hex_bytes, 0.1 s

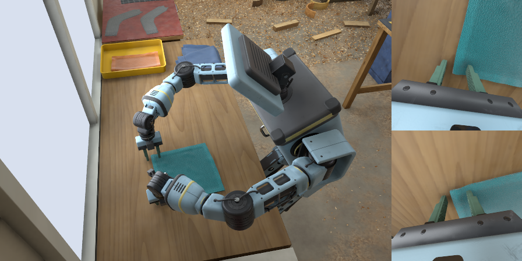R -200 1183 878, 11 97 -19, 96 -5 28, 44. L -136 1183 650, -2 98 22, 96 -4 29, 44. Base. Camera 1198, 0 75 66, 100 0 0

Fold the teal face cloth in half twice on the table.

7FD80C802800800800A7C80480B802800800800A94800800800
